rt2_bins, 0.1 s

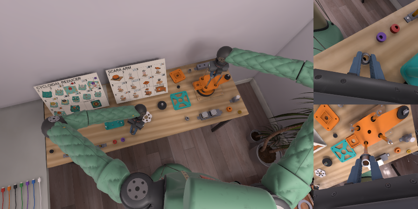R 787 -136 316, 0 1 -100, 8 -100 -1, 20. L 423 378 42, -56 27 -79, 43 90 0, 20. Base. Camera 170 178 1329, 35 3 -94, 8 -100 0

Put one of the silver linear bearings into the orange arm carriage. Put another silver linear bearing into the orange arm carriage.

0 127 128 127 128 128 128 255 128 128 128 128 128 128 255 128 128 128
